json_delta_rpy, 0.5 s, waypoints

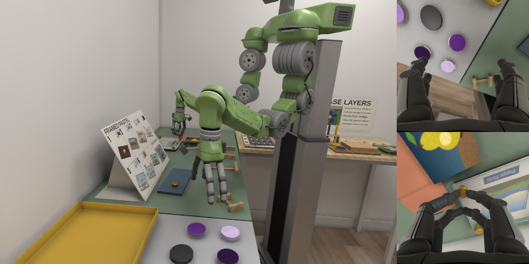R 430 -485 54, 6 -5 -100, 60 80 0, 9, tips 19 -11 145, 18 13 145, -18 5 142, -18 -5 142. L 410 395 139, 0 0 -100, 17 -98 0, 126, tips 18 74 147, 18 -74 147, -18 -74 147, -18 74 147. Base. Camera 549 1036 478, -16 -95 -26, -99 15 4

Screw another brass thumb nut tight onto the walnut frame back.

{"right": {"position": {"x": -1.9, "y": -3.2, "z": -9.8}, "rotation": {"roll": 0.2, "pitch": -0.2, "yaw": -11.4}, "grip": 0.00, "thumb": {"thumb_x": -0.5, "thumb_y": 20.8, "thumb_z": -10.8}, "index": {"index_x": 0.0, "index_y": -33.0, "index_z": -18.9}, "middle": {"middle_x": 0.0, "middle_y": -21.9, "middle_z": -13.0}, "ring": {"ring_x": 0.0, "ring_y": 20.9, "ring_z": -12.9}}, "left": {"position": {"x": 0.7, "y": -1.1, "z": 0.3}, "rotation": {"roll": 0.1, "pitch": 0.1, "yaw": 0.0}}, "base": {"forward": 0.0, "left": -0.1, "turn_left": 0.0}}
